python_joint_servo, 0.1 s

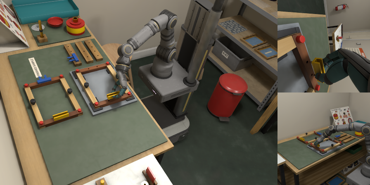R joints -22 10 -5 98 47 37 -114, 526 221 79, 59 0 -81, 1 100 0, 16, tips 13 25 104, 20 53 105, 5 53 105. Torso joints 328. Base. Camera 960 970 985, -43 -56 -71, -86 50 13
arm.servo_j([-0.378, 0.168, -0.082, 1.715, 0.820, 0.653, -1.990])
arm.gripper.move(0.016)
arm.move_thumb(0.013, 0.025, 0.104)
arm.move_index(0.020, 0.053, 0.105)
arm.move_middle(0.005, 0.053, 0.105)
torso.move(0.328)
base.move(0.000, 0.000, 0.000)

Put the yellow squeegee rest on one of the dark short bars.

arm.servo_j([-0.376, 0.171, -0.081, 1.728, 0.822, 0.643, -2.003])
arm.gripper.move(0.000)
arm.move_thumb(0.014, 0.035, 0.101)
arm.move_index(0.019, 0.048, 0.103)
arm.move_middle(0.005, 0.048, 0.103)
